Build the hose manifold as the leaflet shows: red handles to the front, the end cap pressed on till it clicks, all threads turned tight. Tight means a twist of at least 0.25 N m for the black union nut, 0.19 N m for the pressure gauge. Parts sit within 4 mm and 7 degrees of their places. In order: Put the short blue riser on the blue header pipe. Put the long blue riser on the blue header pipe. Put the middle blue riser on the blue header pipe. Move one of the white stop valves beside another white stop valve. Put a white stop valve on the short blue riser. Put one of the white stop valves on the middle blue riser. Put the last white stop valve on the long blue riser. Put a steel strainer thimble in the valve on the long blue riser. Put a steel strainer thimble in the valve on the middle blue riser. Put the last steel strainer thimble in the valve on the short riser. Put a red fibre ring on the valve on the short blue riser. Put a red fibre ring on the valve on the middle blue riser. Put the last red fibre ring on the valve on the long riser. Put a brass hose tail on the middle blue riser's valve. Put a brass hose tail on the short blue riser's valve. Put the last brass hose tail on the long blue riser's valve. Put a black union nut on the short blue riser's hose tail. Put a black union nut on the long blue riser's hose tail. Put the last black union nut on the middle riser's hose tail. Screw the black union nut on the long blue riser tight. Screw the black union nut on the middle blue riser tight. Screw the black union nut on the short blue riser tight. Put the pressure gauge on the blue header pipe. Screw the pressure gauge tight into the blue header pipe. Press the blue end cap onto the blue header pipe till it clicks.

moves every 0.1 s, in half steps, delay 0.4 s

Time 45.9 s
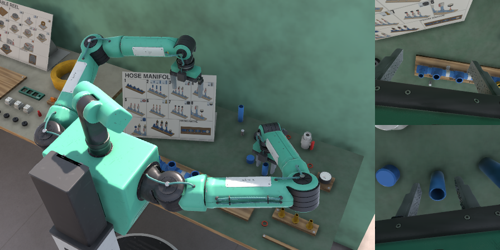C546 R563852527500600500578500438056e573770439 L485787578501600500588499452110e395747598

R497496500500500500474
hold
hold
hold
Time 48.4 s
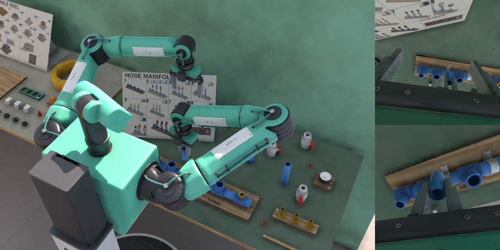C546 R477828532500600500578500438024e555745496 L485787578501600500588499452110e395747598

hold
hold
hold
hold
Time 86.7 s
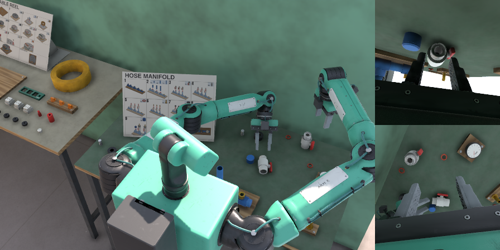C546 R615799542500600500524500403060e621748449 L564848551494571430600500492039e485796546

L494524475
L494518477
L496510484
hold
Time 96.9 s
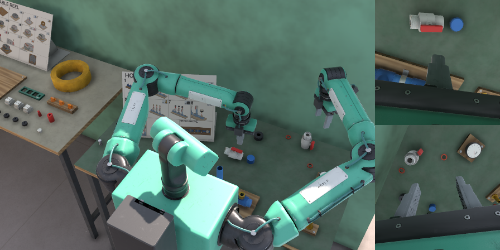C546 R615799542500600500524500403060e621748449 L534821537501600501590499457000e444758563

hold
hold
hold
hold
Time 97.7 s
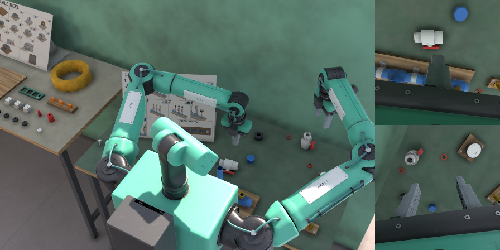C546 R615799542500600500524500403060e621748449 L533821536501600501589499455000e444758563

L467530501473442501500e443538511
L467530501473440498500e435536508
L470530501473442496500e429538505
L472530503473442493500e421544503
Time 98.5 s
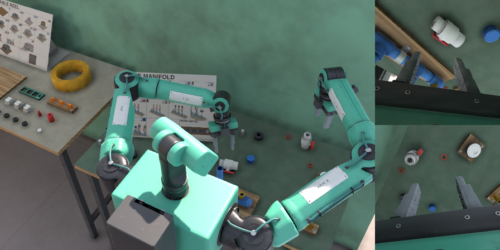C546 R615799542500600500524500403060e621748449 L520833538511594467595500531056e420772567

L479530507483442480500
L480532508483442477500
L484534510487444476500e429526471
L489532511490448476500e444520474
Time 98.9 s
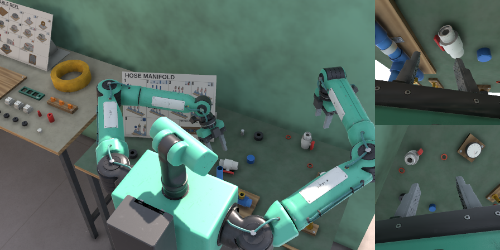C546 R615799542500600500524500403060e621748449 L515839539537584461572500569056e401781564

L494518506494468486500e469512486
L497504500497488494500e496504496
L501498499
hold
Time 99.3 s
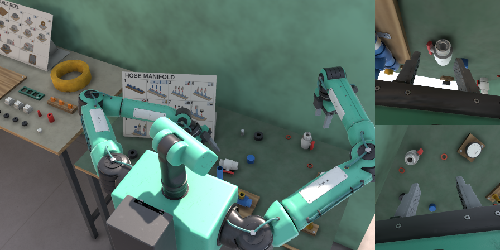C546 R615799542500600500524500403060e621748449 L512847542565572475537500593056e384787558

L503500497
L513510496
L525522492
L533528490
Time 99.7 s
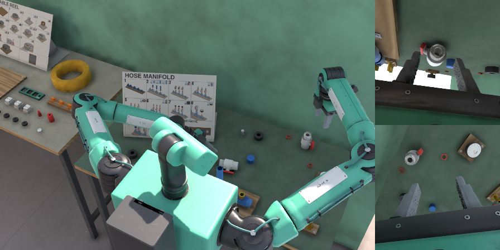C546 R615799542500600500524500403060e621748449 L511849543570568480527500596056e383787557

L531528489
L524522490
L517514492
L509508494
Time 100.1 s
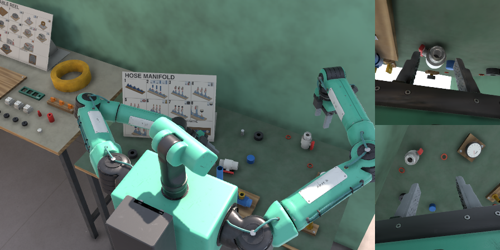C546 R615799542500600500524500403060e621748449 L515852542570568479528501596056e389789559

L503502497
hold
L499498499500500500460
L499498499500500500460
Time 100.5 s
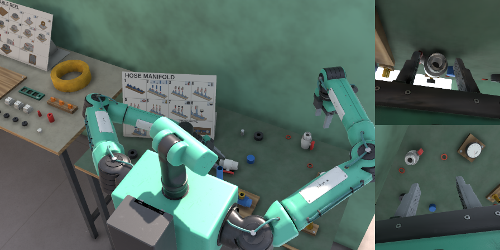C546 R615799542500600500524500403060e621748449 L520857540570568479528501596056e393792561

L499498499503500500460
L500498497503500500470
L500498497500500500500
hold
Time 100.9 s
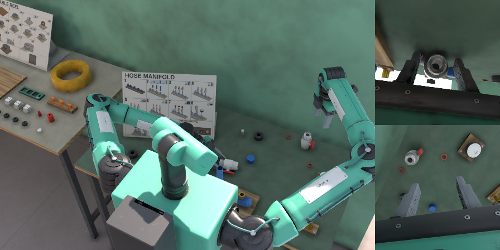C546 R615799542500600500524500403060e621748449 L520857540570568479528501596035e393792561

hold
hold
hold
hold
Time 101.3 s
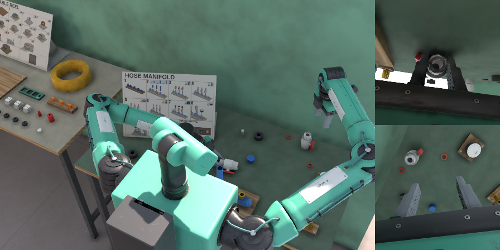C546 R615799542500600500524500403060e621748449 L520857540570568480528500596029e394792561

L501498499
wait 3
L497480497504500510500
L494462500507500524500
L492462500513500541500
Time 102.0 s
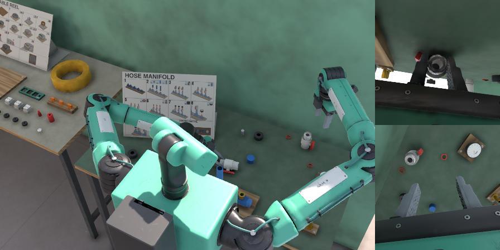C546 R615799542500600500524500403060e621748449 L521857540570568480528500596029e394792561

Re497500506 L489468500515500555500e582424523
L487468504517500562500e603414522
L486466506518500564500e612416513
L484464504520500565500e617422505
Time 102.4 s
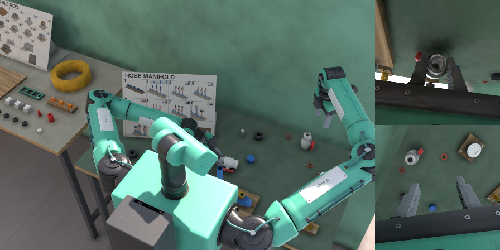C546 R615799542500600500524500403060e621748449 L519851541558580483528500596029e399784563

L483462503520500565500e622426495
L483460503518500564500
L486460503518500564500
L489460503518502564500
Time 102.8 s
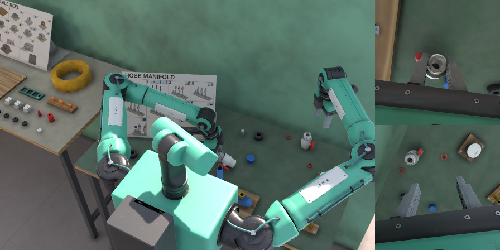C546 R615799542500600500524500403060e621748449 L517845542515599495527500596029e422766566

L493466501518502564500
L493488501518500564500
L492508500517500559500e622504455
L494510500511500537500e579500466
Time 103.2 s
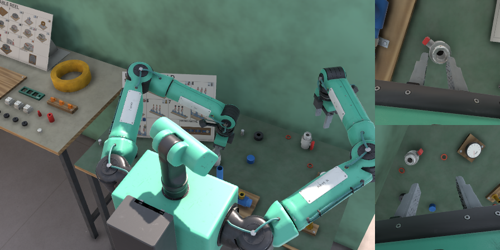C546 R615799542500600500524500403060e621748449 L514836542469595509527500596030e447754562

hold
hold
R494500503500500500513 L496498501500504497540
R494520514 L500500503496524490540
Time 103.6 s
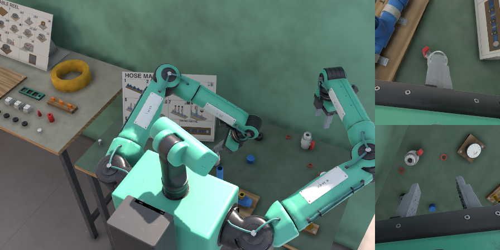C546 R616799542500600500524500403060e621747449 L513836543435574518527500596000e469753553

R493542527 L501500507493544482540
R489560542 L500500508489554477540
R483572551 L499500507486556477532
R483580554 L500502506483556480500
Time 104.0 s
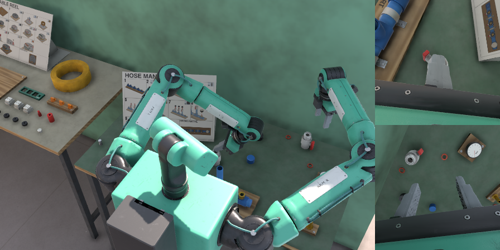C546 R615801544499600500524500403060e620748450 L513836543438576522534500594019e468752554

R486582554501500499500 L503500503482554482500
R489578548 L501498501482554484500
R489572540 L500498500479554487500e435502517
R490562530 L499498499477554489500
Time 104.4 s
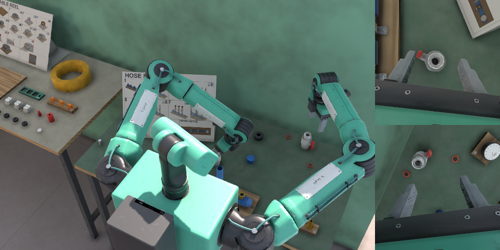C546 R612817554499600500524500403073e617756461 L514837545464586535570500572072e456749557

R493548518e480524528 L500498497476554490500
R497526508e487514518 L497500497476556493500
R499506501 L496498496475556497500
R499498499 L496498496473556498500
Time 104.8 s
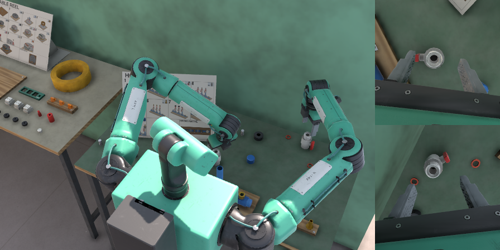C546 R611833563499600500524500403073e612766471 L514836545487594531592500538072e442749561

L496498496475554500500
L493498496476554504500
L494498494477552506500
L496498496484532504500
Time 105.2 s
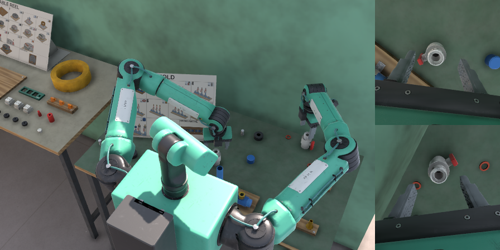C546 R610837565500600500524500403073e610767472 L514836545500599515600500496072e430754564

hold
hold
hold
L501520499500506500500
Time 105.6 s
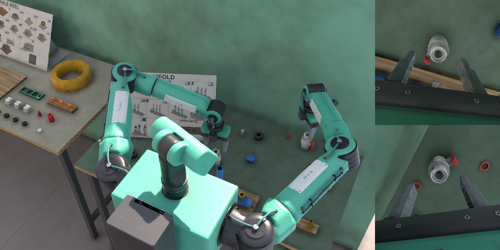C546 R610837565500600500524500403073e610767472 L513836544500600500593500463072e425758565

L501544499500510500500e513520504
L500556500
L500556500
L499546496
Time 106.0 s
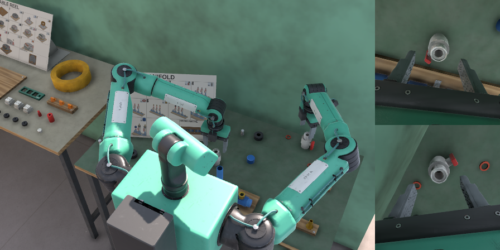C546 R610836565500600500524500403073e610767472 L513838544500600499592500461072e426760565

L497534497
L499518499501502499500
hold
hold
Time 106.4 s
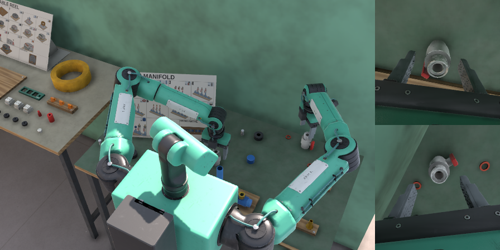C546 R610837565500600500524500403073e610767472 L513850544500600499591500459072e428765566

L499498499500500500460
L499498499500500500460
L499498499500500500460
L499498499500500500460
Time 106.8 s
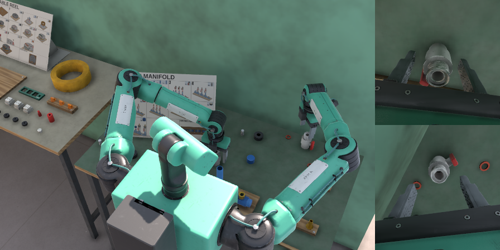C546 R610837565500600500524500403073e610767472 L513852544500600500591500458072e428767566

L500498497500500500490
L500498497500500500490
L499498499500500500490
hold
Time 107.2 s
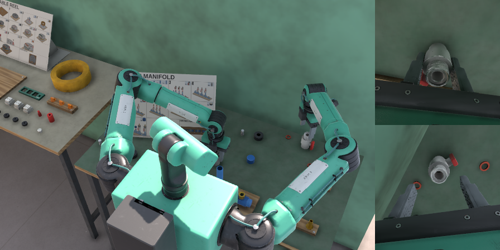C546 R610837565500600500524500403073e610767472 L513852544500600499591500458041e428767566

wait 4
L497470497500494500500
L497438494500488500500
L490414487500482500500e483450491
L482404479501478501500
L472402469501476501500
L462408459500476500500
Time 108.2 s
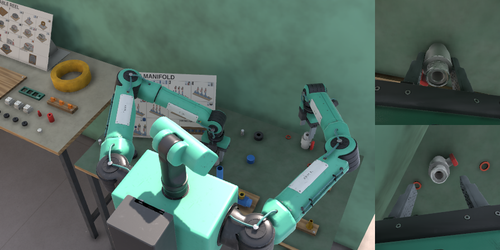C546 R610837565500600500524500403073e610767472 L513848544500600499592500461041e427763566

L453416450500476500500
L448424445500476500500e459456481
L446432440499478501500e460458480
L448442442499480501500e462466481
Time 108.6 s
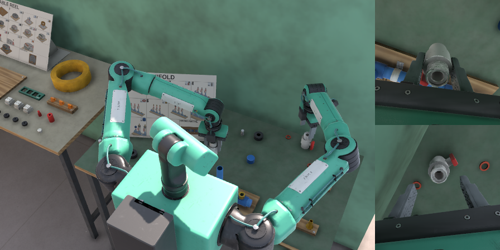C546 R610837565500600500524500403073e610767472 L508828539500600500597500476041e420752563

L455466452499482501500e469478486
L465486462500486500500
L482496479
L494496491
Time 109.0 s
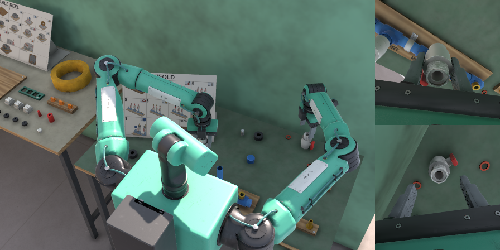C546 R610837565500600500524500403073e610767472 L497813527500600500600500493041e410742559

L500498497
hold
hold
hold
